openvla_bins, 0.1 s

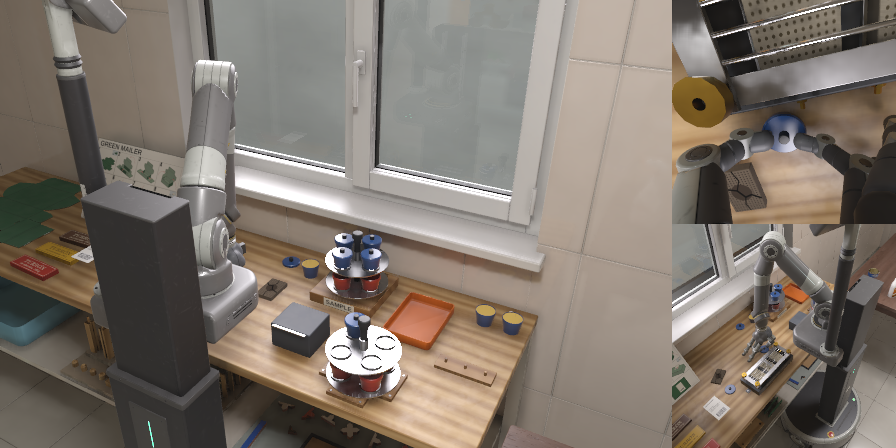R -315 211 1893, 1 88 48, -71 -33 62, 23, tips 0 -24 158, 30 124 157, 0 22 159, -30 125 157. Base. Camera 1098, 0 -88 -48

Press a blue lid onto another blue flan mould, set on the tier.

128 128 128 128 128 128 23 128 128 128 128 128 128 128 128 128 128 128 128 128 128 128
